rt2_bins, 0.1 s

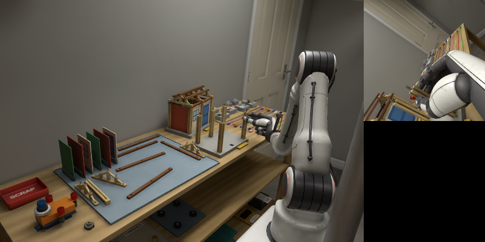R 519 -471 138, 100 0 0, 0 -100 -5, 12, tips 21 50 176, 33 83 178, 8 84 177, -14 61 79, -31 59 72. Base. Camera -113 726 616, 63 -69 -36, -73 -68 4

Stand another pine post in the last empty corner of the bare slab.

0 128 128 128 128 128 128 255 127 119 132 129 132 130 128 132 129 128 128 128 128 128 128 128 128 128
